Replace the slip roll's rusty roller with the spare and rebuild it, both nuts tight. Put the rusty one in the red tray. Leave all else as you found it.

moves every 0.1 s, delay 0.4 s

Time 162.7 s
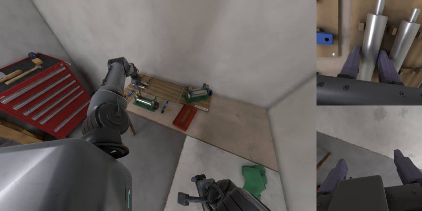C552 R541630241500600499514499401094e542513181 L453685454508598519541479589037e452578370 E582552

hold
hold
hold
hold
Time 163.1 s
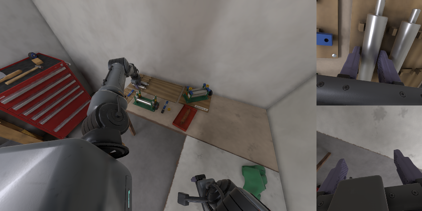C552 R541630241500600499514499401094e542513181 L453685455508598519541479589037e453578370 E582552

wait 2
L500496500
L500492500
L499485502
L499478502
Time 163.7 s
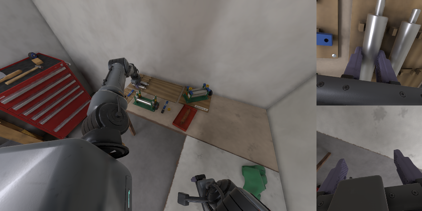C552 R541630241500600499514499401094e542513181 L453685455508598519541479589029e453578370 E582552

L501465498
L504455492499500500500
L507449488498500500500e484459494
L511451482497500500500
